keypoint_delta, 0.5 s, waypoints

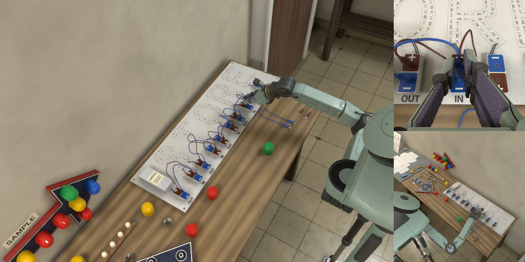R 138 1231 1155, -60 70 39, 55 0 84, 12. Base. Camera 2102, -7 78 62, 100 8 0

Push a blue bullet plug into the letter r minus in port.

R502499499505503501500504494
